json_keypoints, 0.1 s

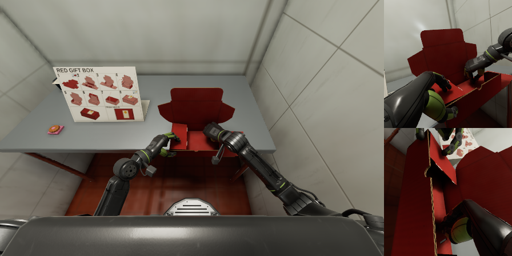R 468 -99 827, 43 -14 -89, 60 78 16, 0, tips 15 36 124, 24 48 124, 6 49 124, -10 43 56, -22 42 51. L 376 76 878, 27 -59 -76, -86 20 -46, 44, tips 16 -17 124, 23 -76 125, 7 -76 124, -10 -41 62, -21 -40 56. Base. Head 0 54. Camera 91 0 1407, 60 0 -80, 0 -100 0
{"right": {"points": [417.2, -82.5, 934.3, 462.2, -107.2, 825.4, 474.3, -91.6, 828.7], "thumb": [14.8, 36.4, 123.8], "index": [23.5, 47.8, 124.4], "middle": [6.4, 48.9, 124.5], "ring": [-10.1, 43.2, 55.8], "little": [-22.3, 42.1, 51.1]}, "left": {"points": [343.8, 147.7, 969.4, 348.1, 82.9, 863.5, 403.6, 69.8, 893.3], "thumb": [16.3, -16.5, 124.3], "index": [23.3, -75.8, 125.2], "middle": [6.8, -76.0, 124.4], "ring": [-10.1, -40.6, 62.1], "little": [-21.1, -39.7, 56.4]}, "base": [0.0, 0.0, 0.000], "head": [0.000, 0.935]}

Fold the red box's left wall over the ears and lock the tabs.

{"right": {"points": [416.4, -81.7, 928.0, 459.5, -105.8, 818.2, 471.6, -90.2, 821.3], "thumb": [23.7, 66.3, 109.8], "index": [19.8, 36.7, 119.1], "middle": [4.2, 32.3, 113.5], "ring": [-10.1, 43.2, 55.7], "little": [-21.9, 42.1, 51.1]}, "left": {"points": [360.8, 138.1, 968.5, 352.0, 85.8, 856.7, 407.1, 69.7, 876.4], "thumb": [15.2, -19.7, 124.3], "index": [23.3, -74.3, 125.2], "middle": [6.5, -75.5, 125.2], "ring": [-10.2, -40.6, 62.0], "little": [-20.6, -39.8, 56.5]}}
